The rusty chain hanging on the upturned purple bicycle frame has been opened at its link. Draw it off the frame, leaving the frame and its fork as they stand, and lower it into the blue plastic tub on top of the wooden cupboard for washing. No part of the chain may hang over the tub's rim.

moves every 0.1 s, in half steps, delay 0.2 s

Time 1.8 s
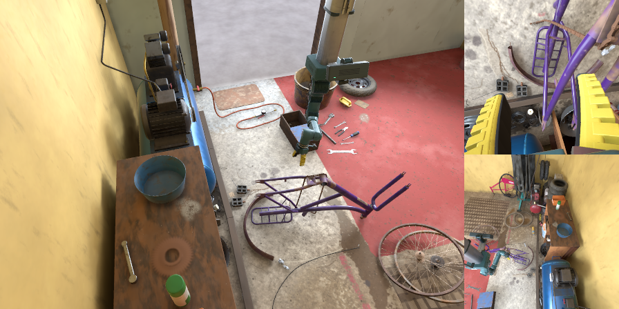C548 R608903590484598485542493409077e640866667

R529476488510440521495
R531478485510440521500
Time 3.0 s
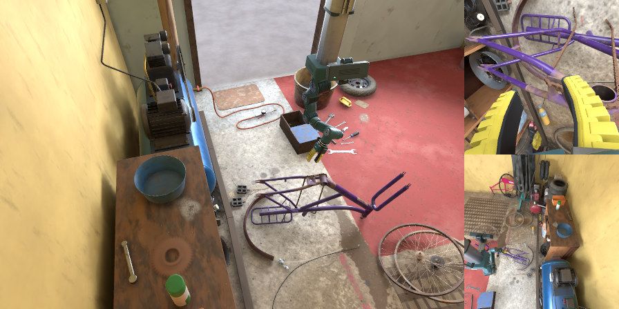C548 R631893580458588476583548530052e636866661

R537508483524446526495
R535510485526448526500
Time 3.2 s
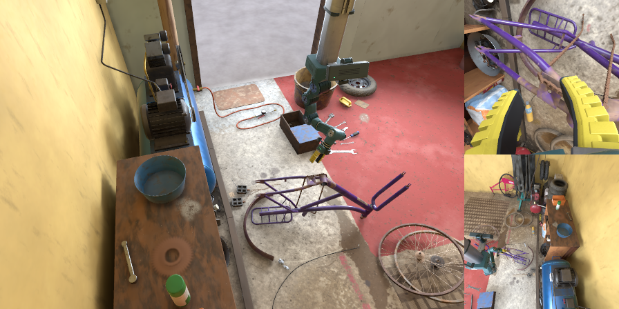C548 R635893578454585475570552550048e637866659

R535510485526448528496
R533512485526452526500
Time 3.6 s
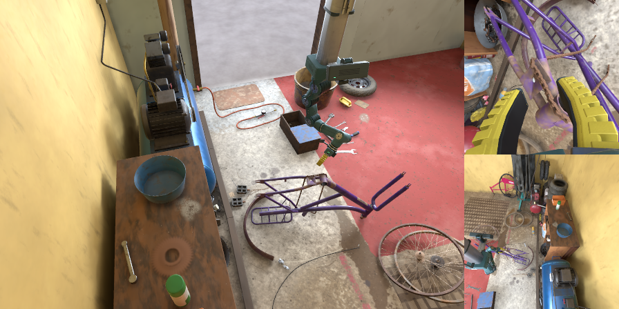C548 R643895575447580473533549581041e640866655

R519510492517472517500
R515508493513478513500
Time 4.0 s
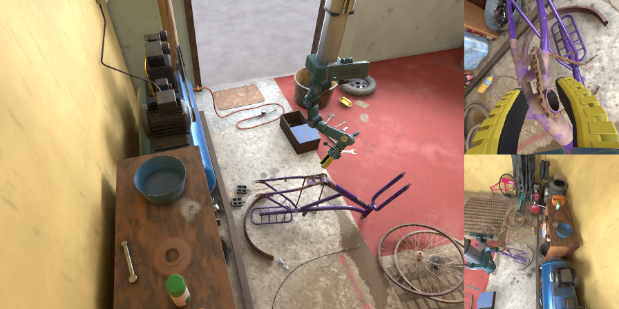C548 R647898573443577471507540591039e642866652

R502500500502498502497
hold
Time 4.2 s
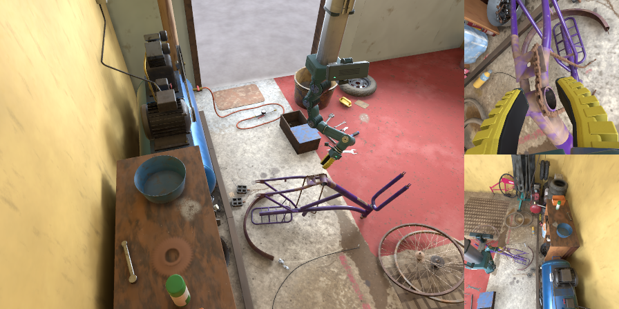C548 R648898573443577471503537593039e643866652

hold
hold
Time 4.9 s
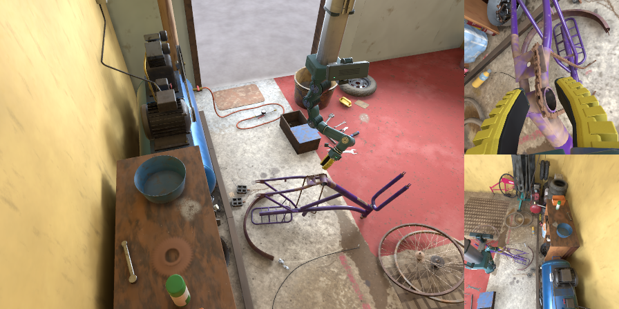C548 R646900571443577471502537593035e643866651

R470540476
R474540478498500500497
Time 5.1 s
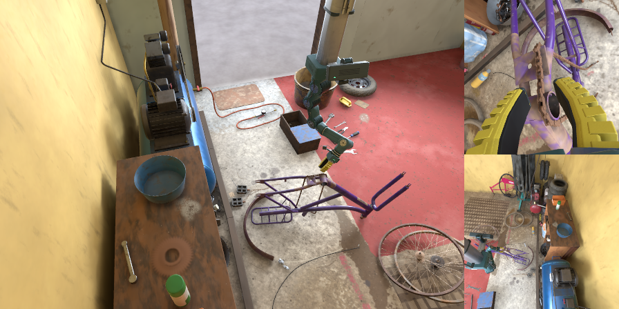C548 R643905568443577471502537593032e642867651

R480534482
R485526485
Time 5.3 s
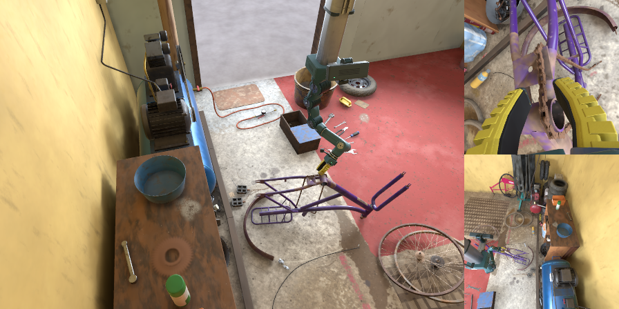C548 R640908567443577470502537593031e642867651

R487518491
R494512495
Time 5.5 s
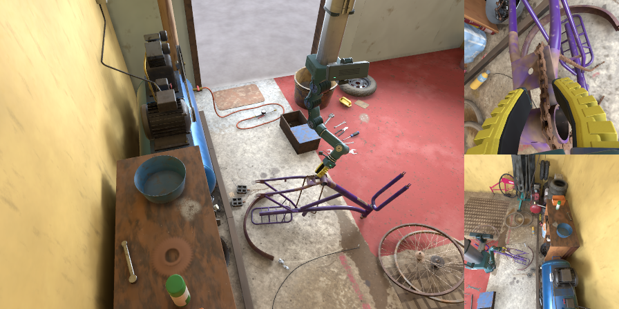C548 R639911565443576470502538592030e642867650

hold
hold
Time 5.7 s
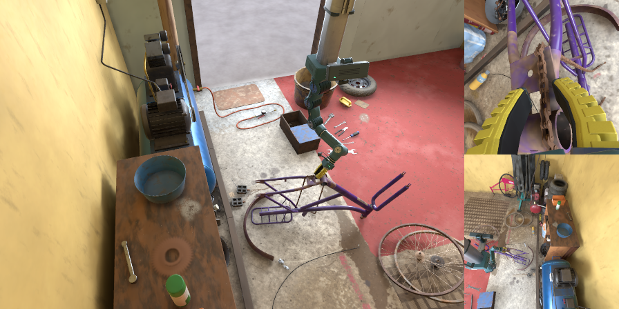C548 R637913564443576470502538593030e643867649

R500500500500500500469
hold
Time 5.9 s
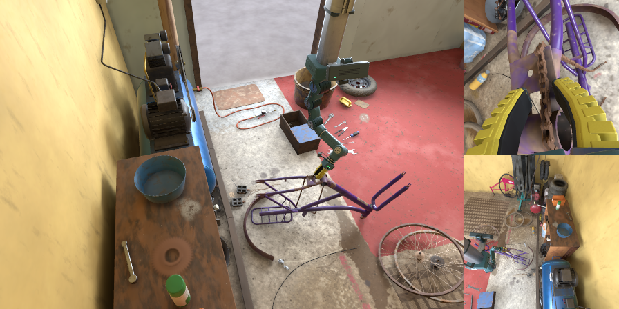C548 R637913564443576470502538592030e643867649

hold
hold
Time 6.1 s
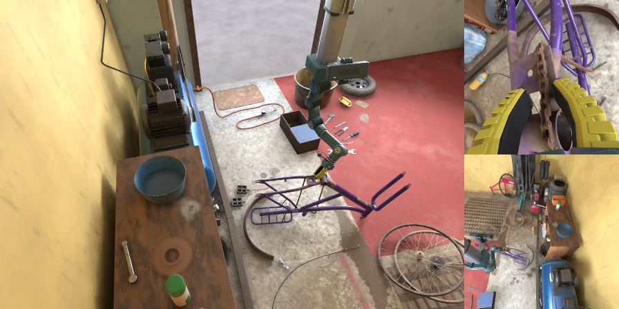C548 R637914564443576470502538592024e643867649

hold
hold
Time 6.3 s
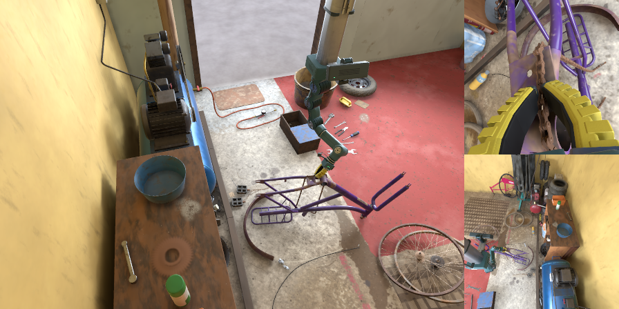C548 R637914564443576470502538593002e643867649

hold
hold
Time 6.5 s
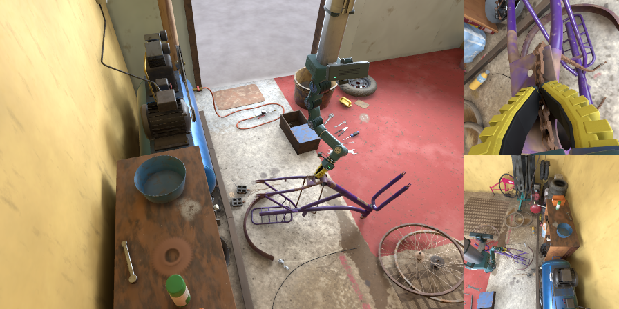C548 R637913564443576470502538592001e643867649

R498498500
R498494500
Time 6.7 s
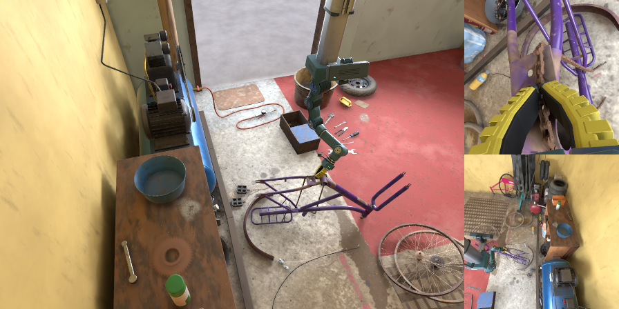C548 R637913564443576470502538592001e643867649

R500488500e500492500
R500480498e500480500
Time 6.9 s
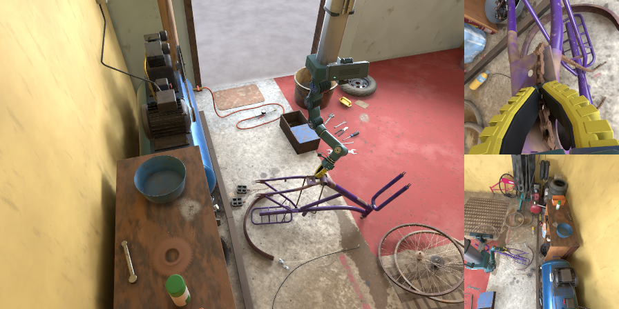C548 R637913564443576470502538592001e643867649

R502474498e500472500
R502468498e500470500
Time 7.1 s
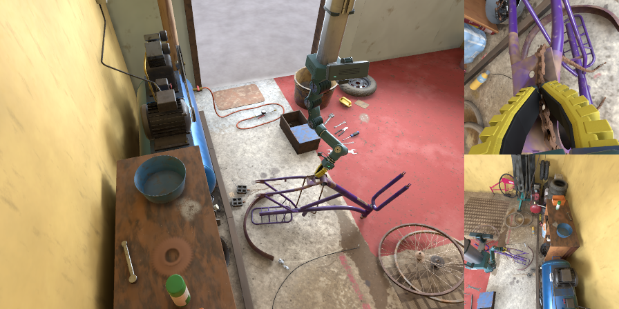C548 R637911564443576470502538593001e643865649

R502462500e500470500
R500456500e500470500
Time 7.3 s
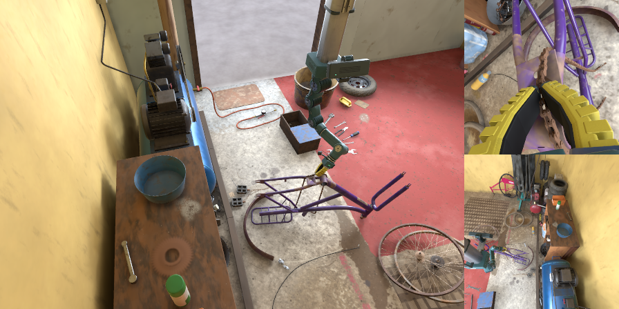C548 R637908564443576470502538593001e643862649

R500462500e500470500
R500468500e500470500
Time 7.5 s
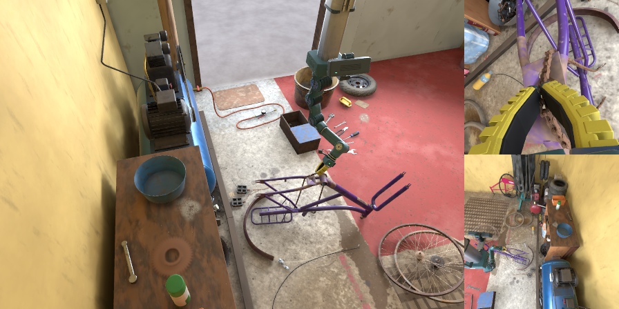C548 R637903564443576470502538592001e643859649

R500470500e500470500
R500470498e500470500
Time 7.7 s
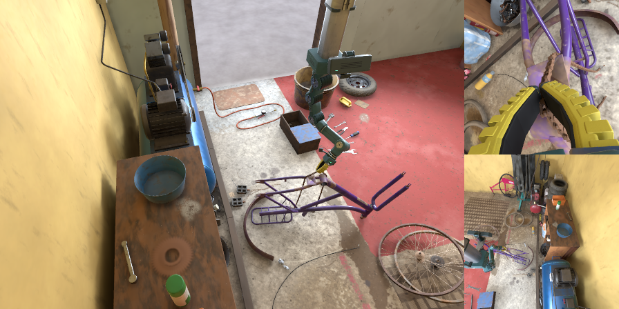C548 R637900564443576470502538593001e643855649

R500468498e500470500
R500468500e500470500
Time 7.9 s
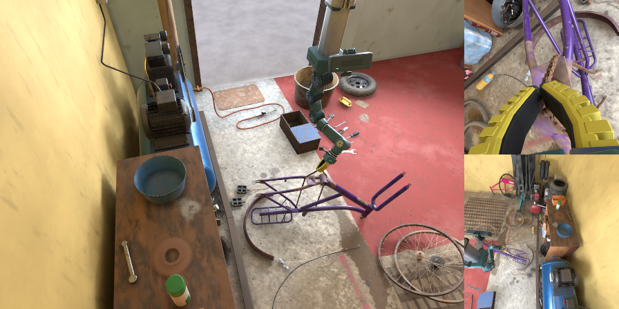C548 R637897564443576470502538593001e643854649

R502466500e500470502
R502468500e500470500
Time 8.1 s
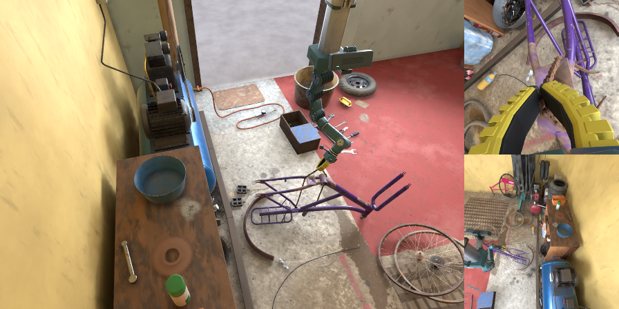C548 R637893564443576470502538592001e643849649

R502470500e500470500
R500468500e500470500
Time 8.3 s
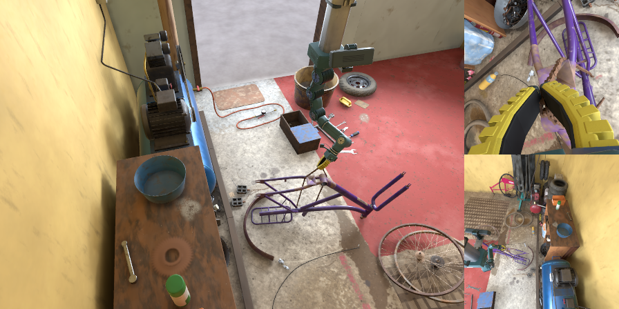C548 R637890564443576470502538592001e643846649

R500468500e500470500
R500468498e500470500
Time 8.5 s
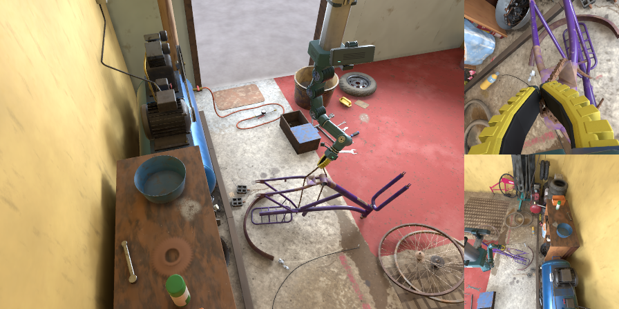C548 R637886564443576470502538593001e643842649

R500470498e500470500
R500470500e500470500
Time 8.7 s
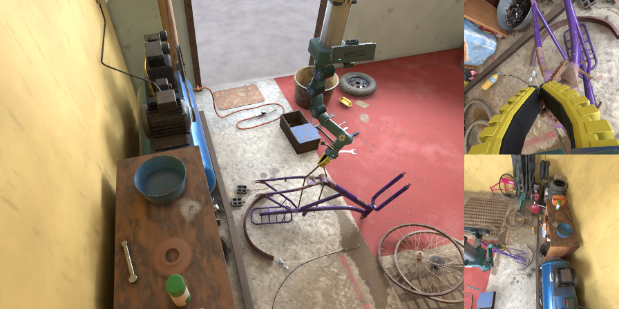C548 R637883564443576470502538592001e643839649

R502468500e500470502
R502468500e500470500
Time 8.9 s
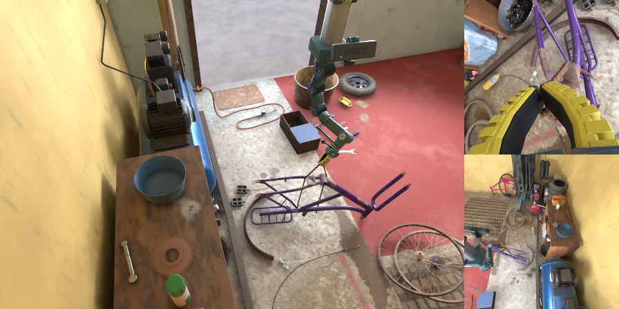C548 R637881563443576470502538592001e643837649

R502468500e500470500
R500468500e500470500
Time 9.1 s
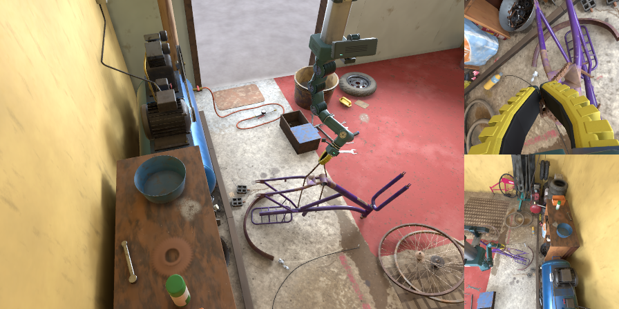C548 R637877564443576470502538592001e643832649

R500468500e500470500
R500470500e500470500
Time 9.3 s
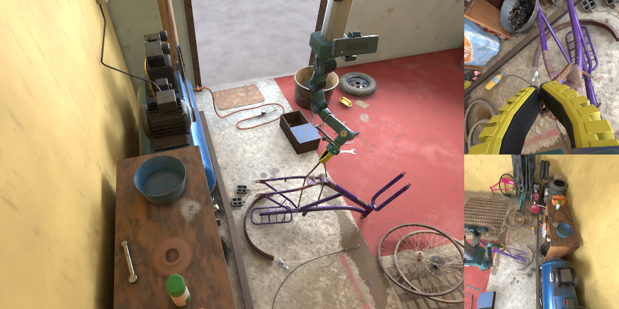C548 R637873564443576470502538593001e643829649

R500470500e500470500
R500468500e500470500
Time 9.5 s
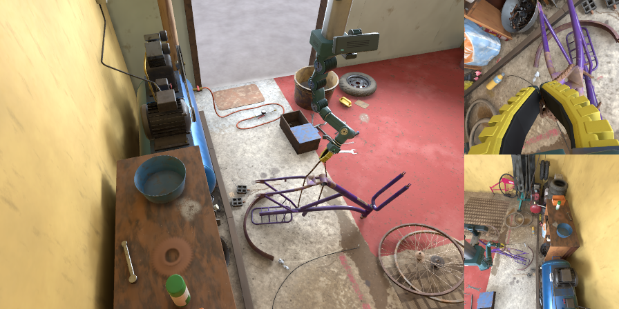C548 R637870564443576470502538592001e643826649

R500466500e500470500
R502466498e500470500
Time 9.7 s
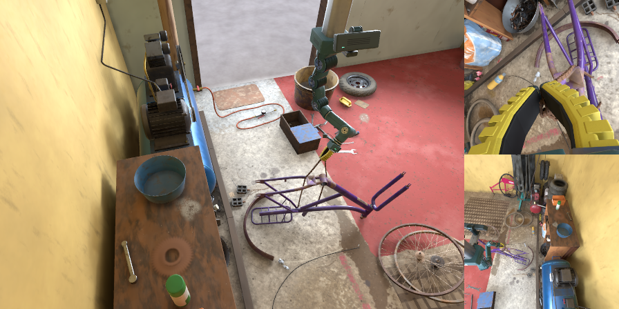C548 R637868564443576470502538593001e643824649

R502472500e500470500
R500470500e500470500
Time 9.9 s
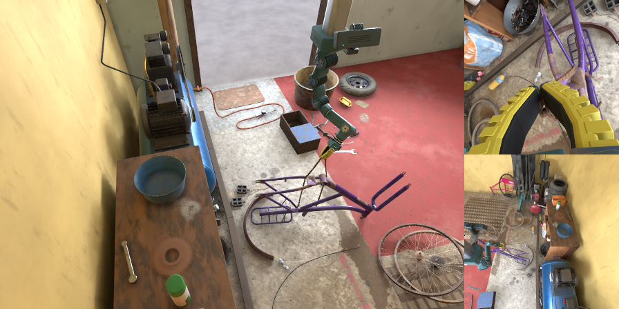C548 R637863564443576470502538592001e643819649

R500468500e500470500
R500466498e500470500
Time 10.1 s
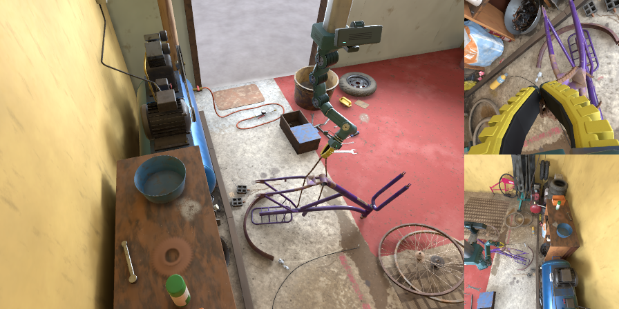C548 R637860564443576470502538593001e643816649

R502468500e500470500
R500470500e500470500
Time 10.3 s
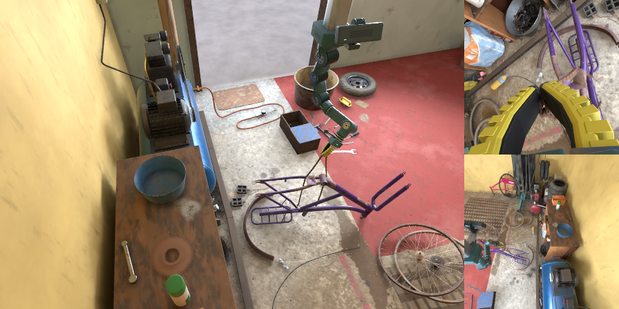C548 R637857564443576470502538593001e643813649

R500470500e500470500
R500470500e500470500
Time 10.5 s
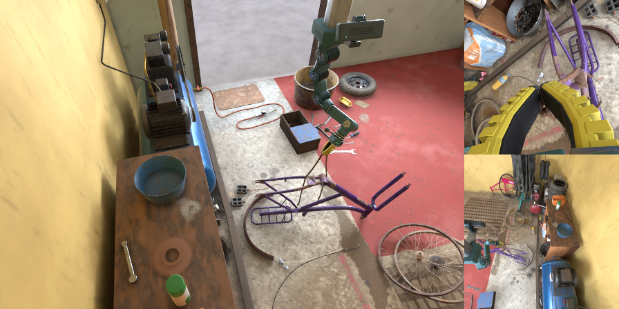C548 R637854564443576470502538592001e643811649

R502468500e500470500
R502468500e500470500
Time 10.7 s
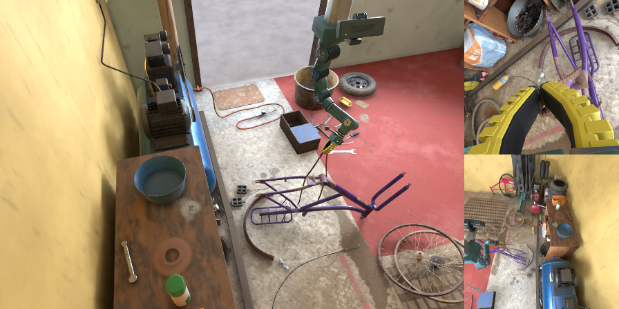C548 R637851564443576470502538592001e643806649

R500468500e500470500
R500468498e500470500
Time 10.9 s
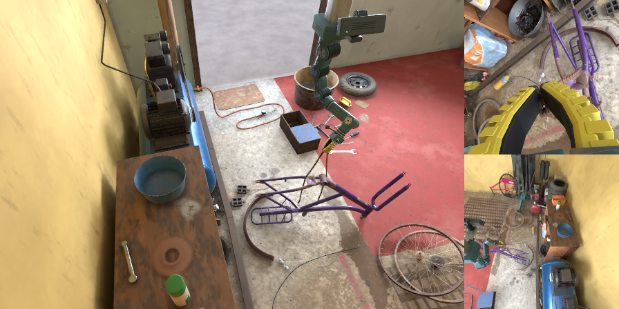C548 R637847564443576470502538593001e643803649

R500470500e500470500
R500466500e500470500
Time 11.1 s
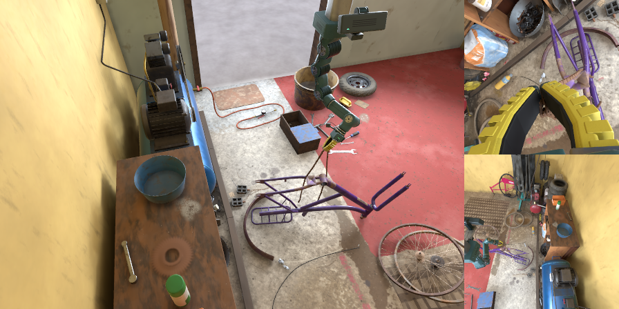C548 R637844564443576470502538592001e643800649

R500468500e500470500
R500470498e500470500
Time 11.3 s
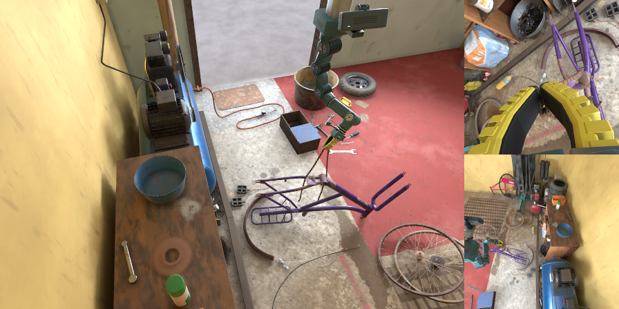C548 R637841564443576470502538593001e643796649

R502468500e500470500
R502466500e500470500
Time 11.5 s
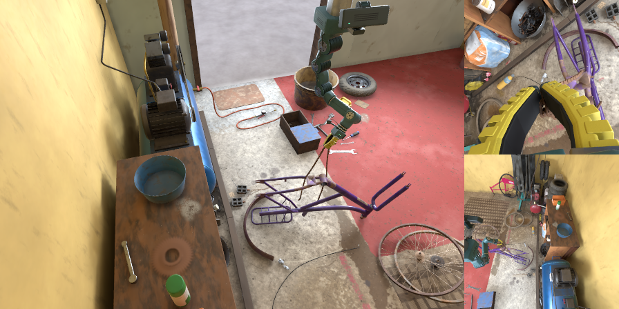C548 R637838564443576470502538592001e643793649

R500468500e500470500
R500470500e500470500
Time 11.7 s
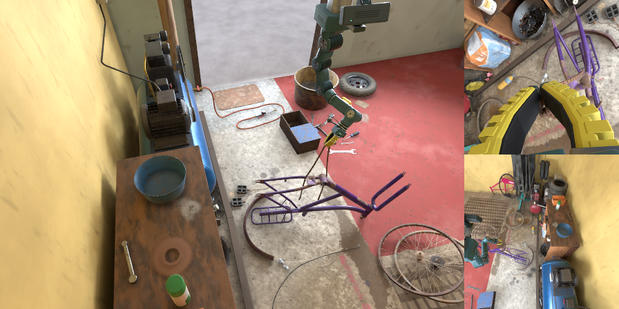C548 R637834564443576470502538592001e643790649

R500470500e500470500
R502468500e500470500
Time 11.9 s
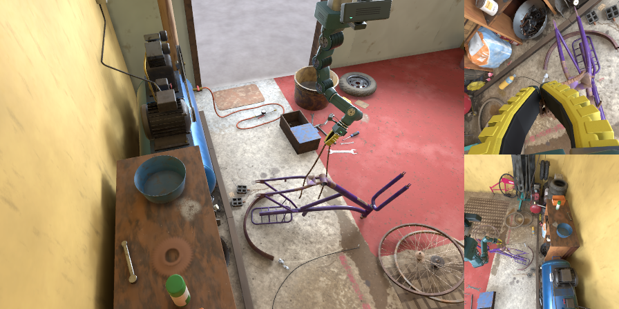C548 R637831564443576470502538592001e643787649

R500468500e500470500
R500468500e500470500
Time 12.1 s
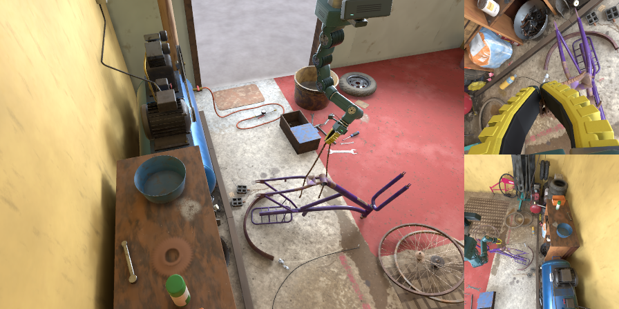C548 R637828564443576470502538593001e643783649

R500468500e500470500
R500468500e500470500
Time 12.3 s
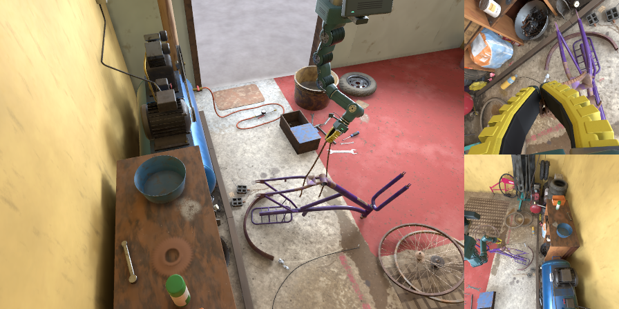C548 R637824564443576470502538592001e643780649

R500468500e500470500
R500468498e500470500
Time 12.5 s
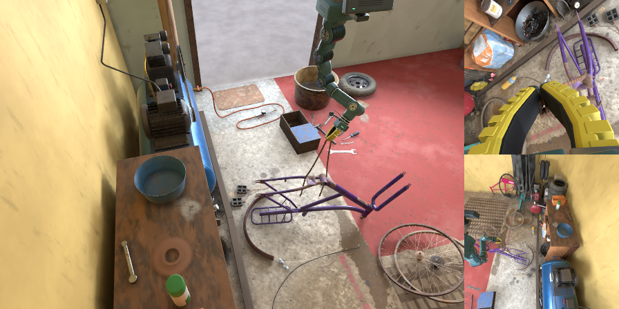C548 R637822564443576470502538592001e643778649

R502470498e500470500
R502474500e498470502
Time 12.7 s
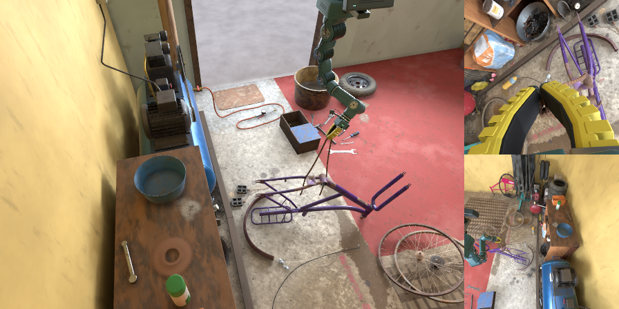C548 R637818564443576470502538592001e643773649

R500480500e498470502
R500488500e498480502
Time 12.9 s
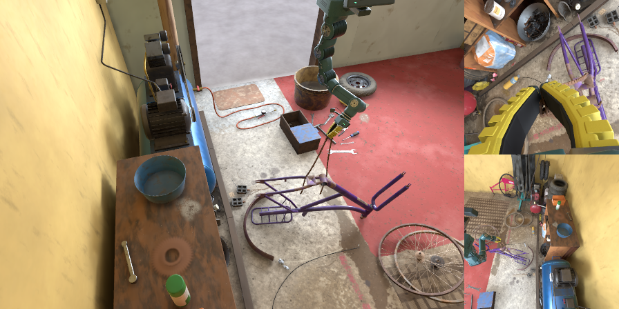C548 R637815564443576470502538592001e643770649

hold
R502496500
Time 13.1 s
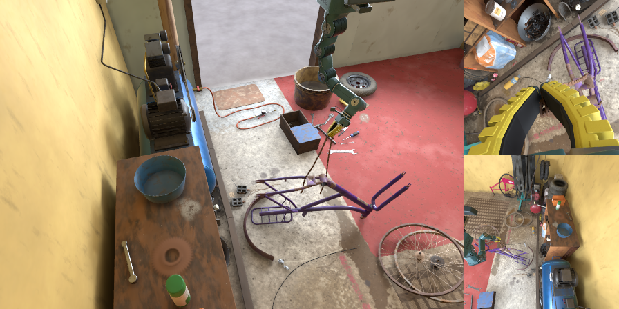C548 R637814564443576470502538592001e643768649

hold
hold
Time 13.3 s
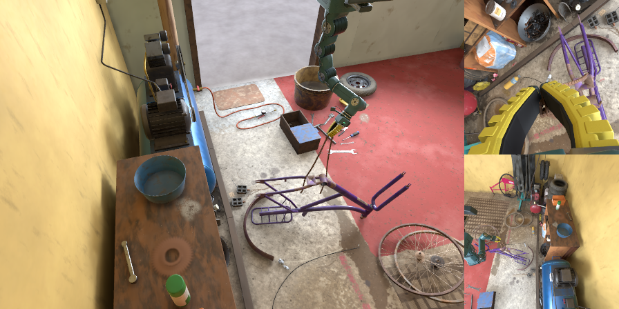C548 R637814564443576470502538592001e643768649

R500498500
hold
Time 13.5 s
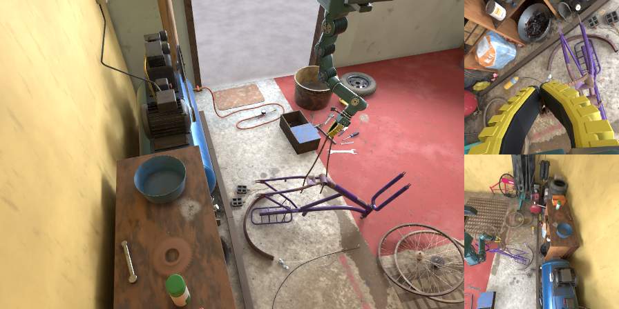C548 R637814564443576470502538592001e643768649

R500496500e498498502
R500484500e498486502
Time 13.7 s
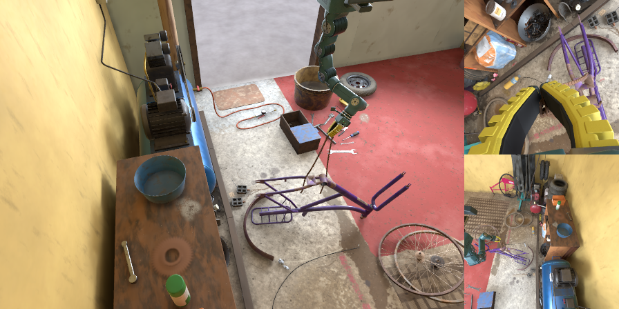C548 R637814564443576470502538592001e643768649

R500468500e500474500
R502454498e500468500
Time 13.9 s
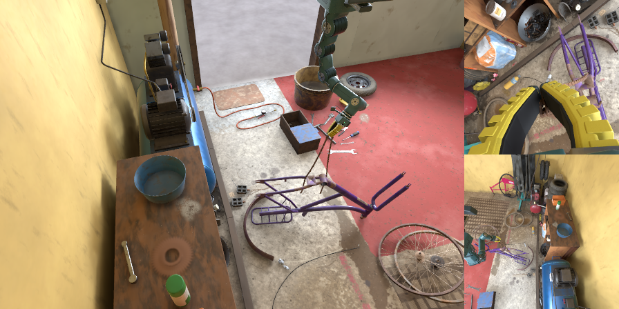C548 R637812564443576470502538593001e643767649

R500458500e498468502
R500464500e498468502
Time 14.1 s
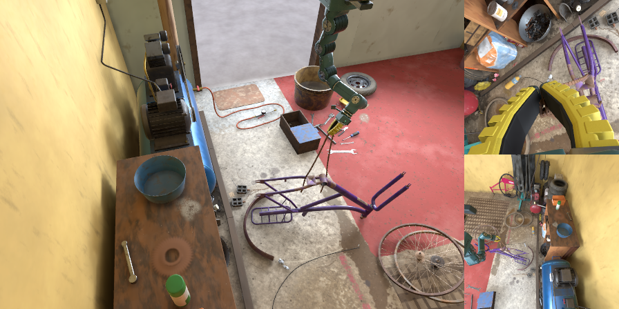C548 R637808563443576470502538592001e643763649

R500468500e498468502
R502468500e498468502
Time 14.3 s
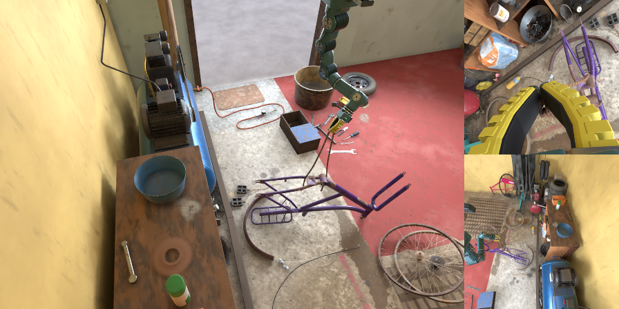C548 R637804564443576470502538592001e643760649

R502468500e498468502
R500468500e498468502
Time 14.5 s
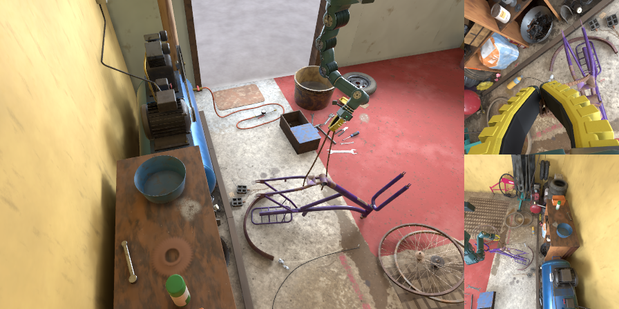C548 R637800564443576470502538592001e643756649

R500466498e498468502
R500474500e500470500
